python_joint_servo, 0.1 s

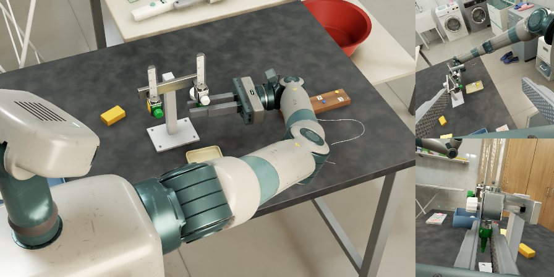R joints 34 52 -30 42 -31 101 -107, 585 -469 139, 21 98 1, 98 -21 0, 18. L joints 83 33 -33 107 -54 87 -24, 468 60 584, -21 -83 -52, -95 31 -11, 128. Torso joints 750. Camera -565 27 1329, 63 -29 -72, -43 -90 -1
right.servo_j([0.589, 0.907, -0.527, 0.725, -0.540, 1.767, -1.868])
right.gripper.move(0.018)
left.servo_j([1.448, 0.585, -0.569, 1.861, -0.940, 1.521, -0.418])
left.gripper.move(0.128)
torso.move(0.750)

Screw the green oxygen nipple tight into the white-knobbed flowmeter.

right.servo_j([0.550, 0.925, -0.510, 0.776, -0.520, 1.711, -1.854])
right.gripper.move(0.042)
left.servo_j([1.448, 0.585, -0.569, 1.863, -0.940, 1.521, -0.416])
